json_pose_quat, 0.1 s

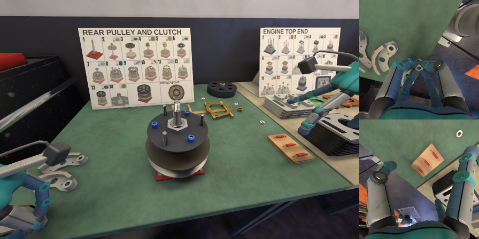R 294 -350 109, -4 1 -100, 1 -100 -1, 113, tips 0 -63 123, 95 0 110, 0 63 123, -96 0 108. L 245 206 36, -2 0 -100, -37 -93 1, 9, tips 0 12 123, 12 0 123, 0 -11 123, -11 0 123. Base. Head -9 38. Camera 162 -14 271, 78 -13 -62, -16 -99 0
{"right": {"position": [0.294, -0.350, 0.109], "rotation": [0.003, -1.000, -0.004, 0.020], "gripper": 0.113, "thumb": [0.000, -0.063, 0.123], "index": [0.095, 0.000, 0.110], "middle": [0.000, 0.063, 0.123], "ring": [-0.096, 0.000, 0.108]}, "left": {"position": [0.245, 0.206, 0.036], "rotation": [0.004, 0.982, -0.188, -0.010], "gripper": 0.009, "thumb": [0.000, 0.012, 0.123], "index": [0.012, 0.000, 0.123], "middle": [0.000, -0.011, 0.123], "ring": [-0.011, 0.000, 0.123]}, "base": [0.000, 0.000, 0.000], "head": [-0.163, 0.664]}

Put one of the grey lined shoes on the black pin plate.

{"right": {"gripper": 0.097, "thumb": [0.000, -0.056, 0.123], "index": [0.097, 0.000, 0.108], "middle": [0.000, 0.052, 0.123], "ring": [-0.097, 0.000, 0.109]}, "left": {"position": [0.249, 0.194, 0.069], "rotation": [0.004, 0.979, -0.204, -0.010], "gripper": 0.000, "thumb": [0.000, -0.006, 0.112], "index": [-0.012, 0.000, 0.107], "middle": [0.000, 0.014, 0.105], "ring": [0.014, 0.000, 0.106]}}
